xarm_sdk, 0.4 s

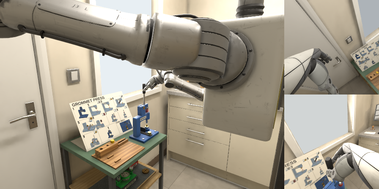R 659 -297 1099, 57 41 -71, 60 -80 3, 7, tips 16 34 133, 17 66 135, 7 48 67, -11 46 60. L 617 236 1448, 0 0 -100, -100 0 0, 104, tips 9 10 133, 25 -112 135, 6 -113 135, -11 -113 131. Camera -46 585 1342, 62 -75 -24, -77 -63 -1
right.set_servo_cartesian([659.0, -297.0, 1098.7, 177.8, -44.7, 38.4])
right.set_gripper_position(56)
right.move_thumb(16.0, 34.4, 133.4)
right.move_index(16.6, 66.4, 135.0)
right.move_middle(7.1, 48.4, 67.3)
right.move_ring(-10.8, 46.1, 60.4)
left.set_servo_cartesian([616.9, 236.1, 1447.8, 179.9, 0.1, -90.0])
left.set_gripper_position(850)
left.move_thumb(8.8, 9.9, 133.1)
left.move_index(24.9, -112.5, 134.8)
left.move_middle(6.5, -112.5, 135.3)
left.move_ring(-11.4, -113.3, 131.3)

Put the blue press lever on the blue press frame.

right.set_servo_cartesian([658.8, -296.7, 1099.0, 177.7, -44.7, 38.4])
right.set_gripper_position(43)
right.move_thumb(15.9, 33.4, 133.5)
right.move_index(15.8, 66.6, 135.0)
right.move_ring(-10.7, 45.6, 60.4)
left.set_servo_cartesian([616.7, 236.4, 1448.0, 179.9, 0.0, -90.0])
